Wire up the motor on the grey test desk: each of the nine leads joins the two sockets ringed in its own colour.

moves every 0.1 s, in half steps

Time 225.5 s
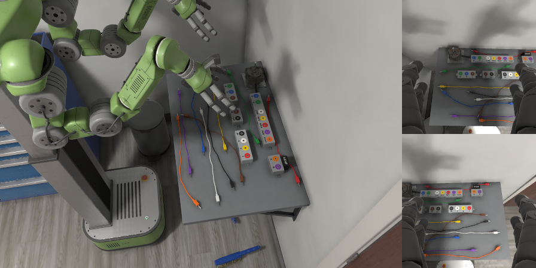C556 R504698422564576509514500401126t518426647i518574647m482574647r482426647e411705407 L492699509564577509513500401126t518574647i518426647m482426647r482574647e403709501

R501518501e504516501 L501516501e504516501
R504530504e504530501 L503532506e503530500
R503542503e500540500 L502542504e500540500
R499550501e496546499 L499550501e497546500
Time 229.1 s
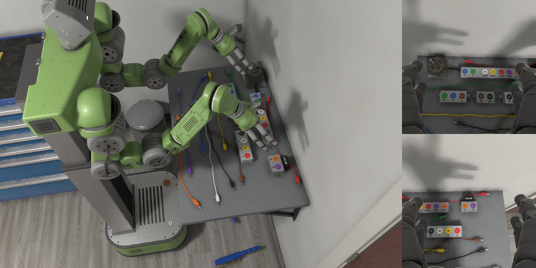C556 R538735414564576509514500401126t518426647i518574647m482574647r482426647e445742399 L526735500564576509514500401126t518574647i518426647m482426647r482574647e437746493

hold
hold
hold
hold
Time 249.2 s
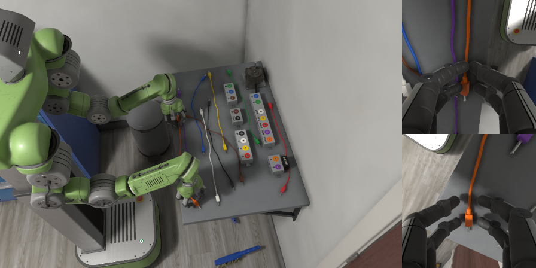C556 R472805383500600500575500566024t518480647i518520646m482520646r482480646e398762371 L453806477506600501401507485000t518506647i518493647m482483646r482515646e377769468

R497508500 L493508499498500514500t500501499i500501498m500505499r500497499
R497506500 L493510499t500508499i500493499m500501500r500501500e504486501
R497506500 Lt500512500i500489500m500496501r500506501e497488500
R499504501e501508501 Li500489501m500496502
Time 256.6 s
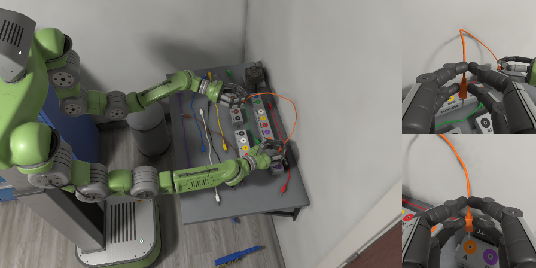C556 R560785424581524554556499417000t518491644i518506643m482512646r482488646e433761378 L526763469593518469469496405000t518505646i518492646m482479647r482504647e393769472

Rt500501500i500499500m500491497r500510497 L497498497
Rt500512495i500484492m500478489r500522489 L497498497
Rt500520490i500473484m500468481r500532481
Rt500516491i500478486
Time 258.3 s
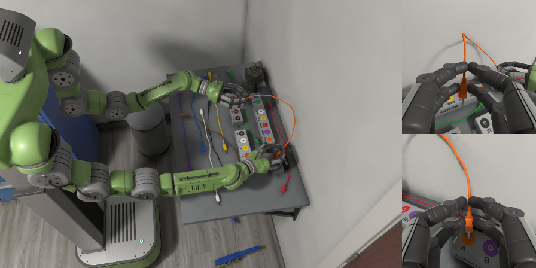C556 R559791423581524554556499417003t518489644i518508644m482512646r482487646e433763377 L526763468593518469469497405000t518505646i518492646m482479647r482504647e393769472

R496506499t500501500i500498500m500489496r500511496
R494504497t500513495i500483492m500477489r500523489
R489504495t500520490i500473484m500468481r500532481
R486506492i500478486
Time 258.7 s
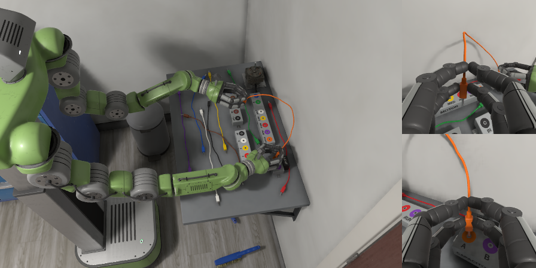C556 R558791422581524554556499417000t518494643i518504642m482511646r482489646e432764377 L525763468593518469469496405000t518505646i518492646m482479647r482504647e393769472

R484506491t500508496i500488493m500478489r500523489 L499498499
R484504491t500502500i500496499m500487495r500513495
Rt500510495i500485492m500475487r500525487
Rt500516491i500478487m500469481r500532481
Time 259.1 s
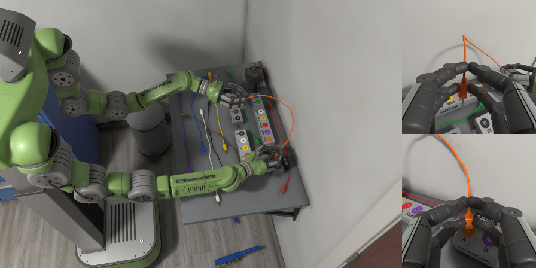C556 R557791421581523554556499417000t518493643i518504642m482511646r482488646e430765376 L526763468593518469469497405000t518505646i518492646m482479647r482504647e393769472

Rt500516491
hold
hold
R494502497i500478487
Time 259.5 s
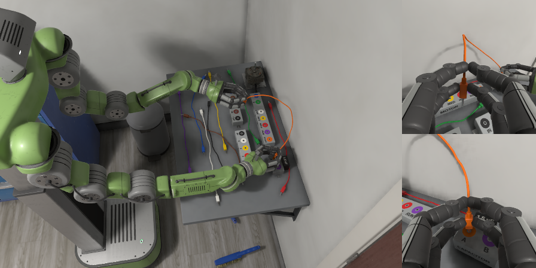C556 R557791421581523554556499417000t518494643i518504642m482511646r482489646e430765376 L526763468593518469469496405000t518505646i518492646m482479647r482504647e393769472

Rt500516492
hold
hold
R496514499t500517491
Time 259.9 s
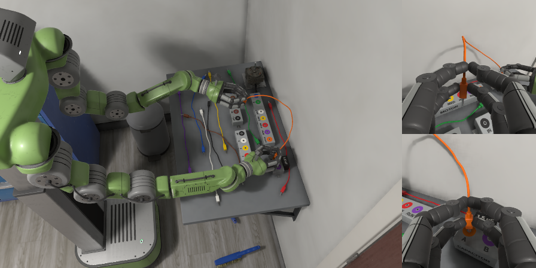C556 R557792421581523554556499417000t518494644i518504642m482511646r482489646e430766376 L526763468593518469469496405000t518505646i518492646m482479647r482504647e393769472

R496528499i500477486m500469481
R496536499
R494534497
R494538497
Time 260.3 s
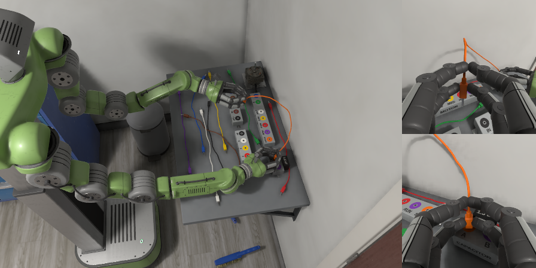C556 R557795421581522554556499417000t518494644i518504643m482510645r482489646e431767376 L525763468593517469469497405000t518505646i518492646m482479647r482504647e393769472

R497532497
Rm500469482
R496532499
hold
hold
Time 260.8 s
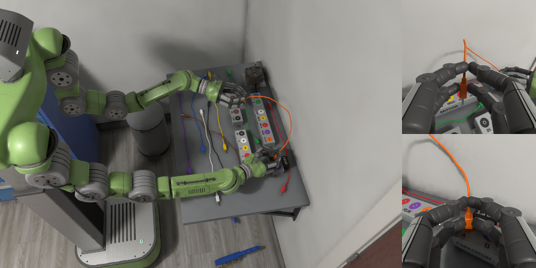C556 R557795421581522554556499417000t518494644i518504643m482510645r482488646e431766376 L525763468593517469469497405000t518505646i518492646m482479647r482504647e393769472

hold
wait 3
R494530497 Li500504499
R494512497
R494496497
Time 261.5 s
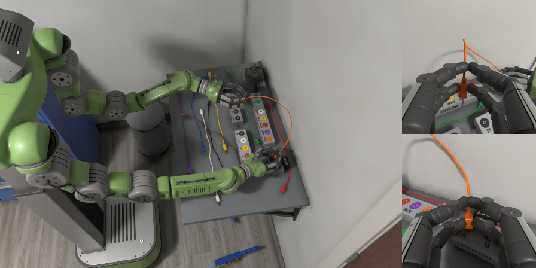C556 R556795421581523554556499417000t518494644i518504642m482510646r482489646e431766376 L525763468593518469469496405000t518505646i518492646m482479647r482504647e393769472

R496494499
hold
hold
hold
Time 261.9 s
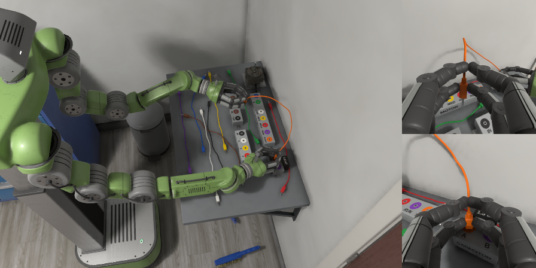C556 R556794421581524554556499417000t518494644i518504643m482511646r482489646e430766376 L526763468593518469469497405000t518505646i518492646m482479647r482504647e393769472

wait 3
Li500503498
hold
L497498497
Rt500511494i500484491m500476487r500525487 L497496489
R497498497t500499500i500499500m500492496r500509496 L498496476
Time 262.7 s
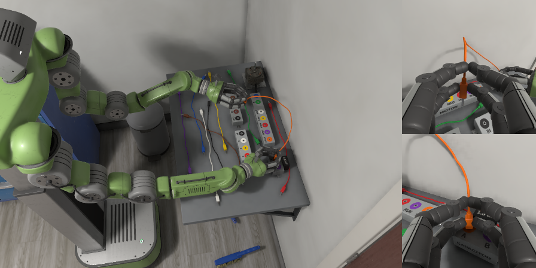C556 R556794421581524554556499417000t518494644i518504643m482511646r482489646e430766376 L526763467593518469469497405000t518505646i518492646m482479647r482504647e393769472

Rt500489502i500512503m500505500r500495500 L500494448
Rt500489503i500515504m500508501r500493501 L505492419
Ri500516504m500508501r500493500 L517492406
Ri500508502m500505501 L531492406
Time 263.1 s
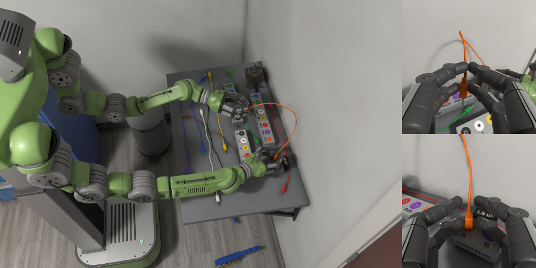C556 R556794421581524554556499417018t518483647i518517646m482517646r482483647e430766376 L528762452593518469469497405000t518505646i518492646m482479647r482504647e394768468

R493494496t500499500i500502500m500501500r500499500 L557494428
R486488492i500499500 L581504455499502499500
R473476482 L591516484
R462462473t500498500i500501500m500501500r500499500 L589532504t500494498i500508497m500510497r500490495
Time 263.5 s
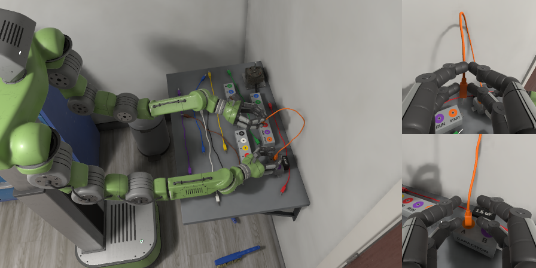C556 R554792418581524554556499417021t518482647i518519647m482519647r482481647e426767375 L544763441593517468468496405000t518505646i518492646m482479647r482504647e409763464

R455452466497504509500 L570556513t500486493i500520490m500523491r500478487
R453446459493512519500t500498500 L547576511t500478487i500531481m500534483r500467477
R455446455489518526500m500501500r500499500 L524578509t500478487i500531480m500534482r500467477
R460450455490520529500 L509566508m500534483
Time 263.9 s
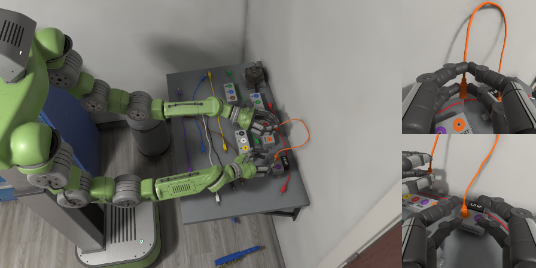C556 R544782410581536546549502413024t518480647i518520647m482520647r482480647e416765373 L556777442593517468468496405000t518503645i518493645m482481646r482503646e420762464

R463452454490522531500 L502548507i500531480
R465454453488522533500e499464501 L499528504m500533483e507502501
R465456453487522532500 L499512501t500478487i500532480e506498500
R465456453487522532500 Le503498500
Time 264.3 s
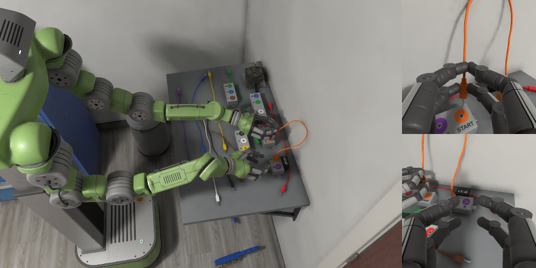C556 R537773399577557530534504406025t518480647i518520647m482520647r482480647e414757372 L557785443593517468468496405000t518502645i518493645m482481646r482503646e421764465

R465456453488522533500
R466456452490522531500
R469462457490520529500 Li500532480
R473468464491516524500
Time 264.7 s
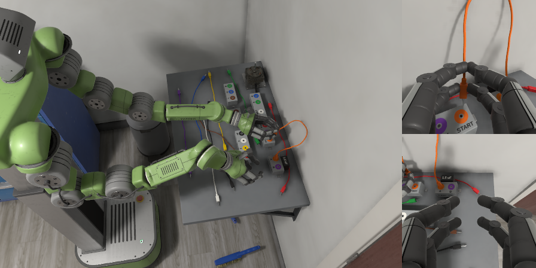C556 R529765388566574513518502402025t518480647i518520647m482520647r482480647e417747373 L557785443593517468468496405000t518502645i518493646m482481646r482503646e421764465

R484480479493508516500
R493492493
hold
hold
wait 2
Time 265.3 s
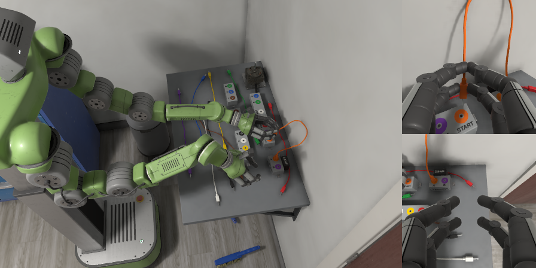C556 R527763386561579509514500401025t518480647i518520647m482520647r482480647e418744373 L557785443593517468468496405000t518502645i518493646m482481646r482503646e421764465

L496496502
hold
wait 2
L492512503
L486524506
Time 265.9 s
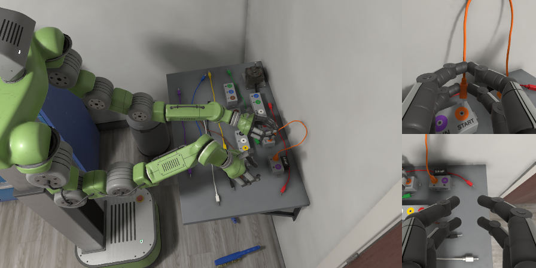C556 R527763386561579509514500401025t518480647i518520647m482520647r482480647e418744373 L556787443593517468468496405000t518502645i518493646m482481646r482503646e421764465

L489524506
L494516503
L497510500
L496508499
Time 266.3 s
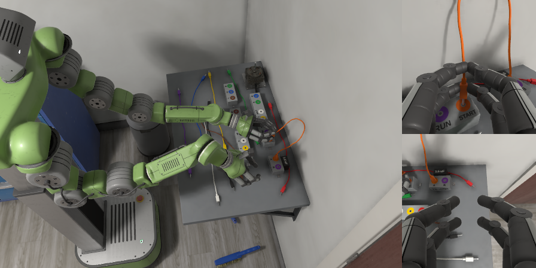C556 R527763386561579509514500401025t518480647i518520647m482520647r482480647e418744373 L555791444593517468468496405000t518502645i518493646m482481646r482503646e420766465

hold
L493506502
L489506503t500479487
L482506505t500485491i500524487m500525489r500475485
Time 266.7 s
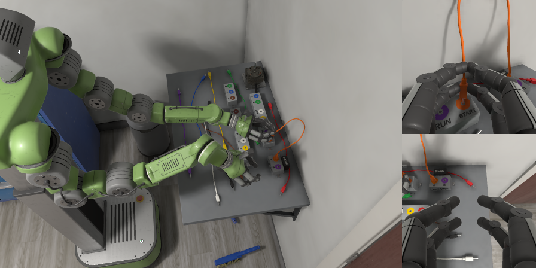C556 R527763385561579509514500401025t518480647i518520647m482520647r482480647e419744373 L554791444593516468468496405000t518502645i518493646m482481646r482503646e420767465

L480506506t500485492i500523488m500525490r500476486
L482506505t500479487i500531480m500533483r500468477
L486504503
Li500532480
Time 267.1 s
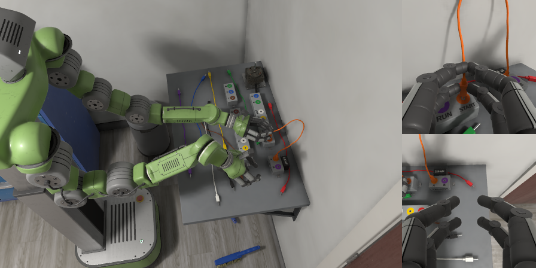C556 R527763385561579509514500401025t518480647i518520647m482520647r482480647e419744373 L552791445593516468468496405000t518502645i518493645m482481646r482503647e417769466

Lt500478487
hold
hold
hold
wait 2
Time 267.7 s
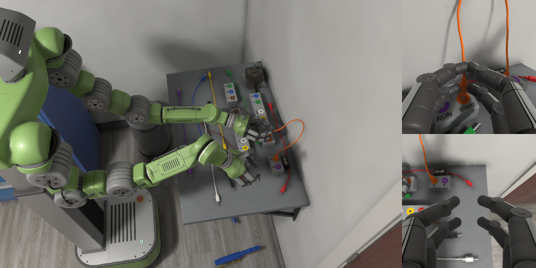C556 R527763385561579509514500401025t518480647i518520647m482520647r482480647e418744373 L552791445593516468468496405000t518502646i518493645m482481646r482503647e416769466

hold
hold
L493516502
L493528502
L493538502
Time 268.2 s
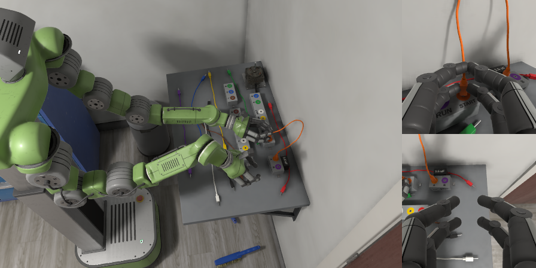C556 R527763385561579509514500401025t518480647i518520647m482520647r482480647e418744373 L552793445594515468468496405000t518502645i518493646m482481646r482503646e417770466

L496534502r500468478
L494538500
L496534502
L493534502
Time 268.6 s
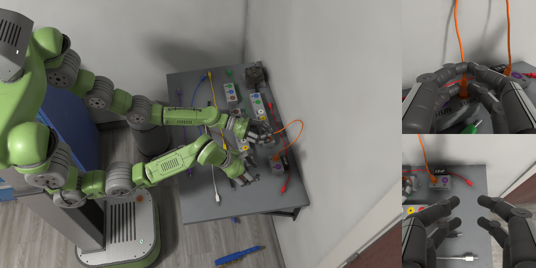C556 R527762385561579509514500401025t518480647i518520647m482520647r482480647e419744373 L552794445594514468468497405000t518502645i518493646m482481646r482503646e418769466

hold
hold
L493512502
L492496503
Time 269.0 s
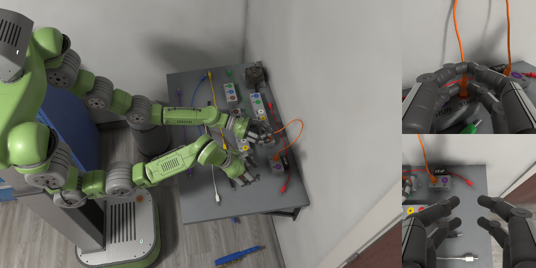C556 R527763385561579509514500401025t518480647i518520647m482520647r482480647e419744373 L552794445594516468468497405000t518502645i518493646m482481646r482503646e418769466

L493494502
L493494502
hold
hold
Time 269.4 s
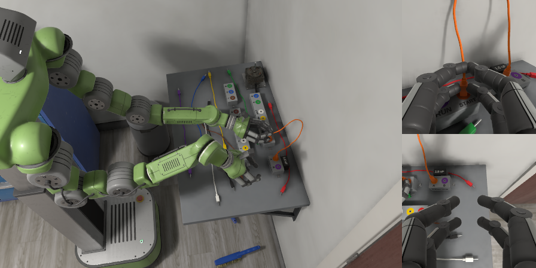C556 R528763385561579509514500401025t518480647i518520647m482520647r482480647e418744373 L552794445593517468468496405000t518502645i518493646m482481646r482503646e417770466

hold
R487502507496494502500 Lt500479487
R476506513493486504500 L493498502t500487492i500523487m500526489r500478486
R465510519492476506500 Lt500503498i500505496m500512496r500498495
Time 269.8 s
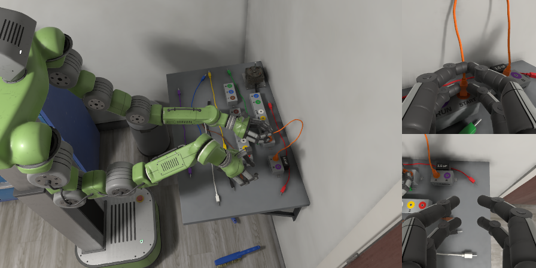C556 R525764387558581511521498402025t518480647i518520647m482520647r482480647e417744373 L552794445593516468468496405000t518503646i518493646m482481646r482503647e417770466

R458512524489470509500e494510503 Lt500514501i500491501m500502500r500513500
R454518528488466510500e497516506 Lt500514501i500488501m500501500r500515500
R454518528488466510500e497510506 L494498500i500486502r500516501
R454520528486466512500e495506506 L493494502i500488502m500502500r500507501
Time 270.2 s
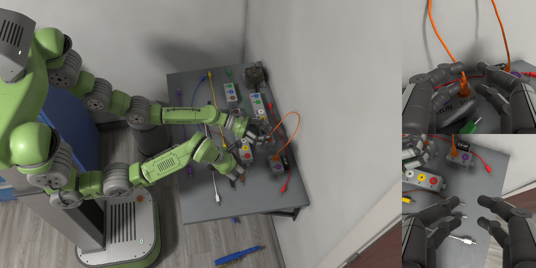C556 R515768394549586516545491411025t518480647i518520647m482520647r482480647e415747374 L551794445593517468468496405018t518518646i518483646m482480647r482519646e416770466

R456518530486466512500e496510507 L486488503i500490502
R456520527488466510500e497512509 L469478509i500498500m500503499r500499500e470514502
R454518528488466510500 L454464514501500501500t500502500i500501500m500500499r500501500
R451518528486468512500 L438454519506506505500r500501500
